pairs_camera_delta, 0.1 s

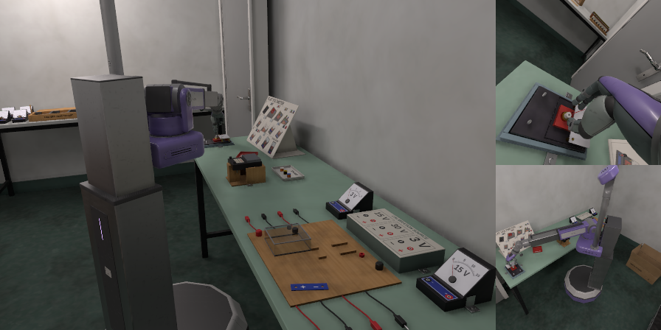R -192 -208 2355, 4 95 30, -7 -30 95, 26, tips 15 27 122, 23 68 123, 6 68 123, -9 31 79, -18 32 70. Base. Camera 606, -4 -95 -31

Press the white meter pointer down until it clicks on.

position x=+1 y=+3 z=+2 rotation rx=-0.3 ry=-13.4 rz=-3.8 grip=-1 thumb thumb_x=+0 thumb_y=+1 thumb_z=+0 index index_x=+0 index_y=+0 index_z=+0 middle middle_x=+0 middle_y=+0 middle_z=+0 ring ring_x=+1 ring_y=-1 ring_z=-1 little little_x=+0 little_y=+0 little_z=+1 | base forward=+0 left=+0 turn_left=+0.0
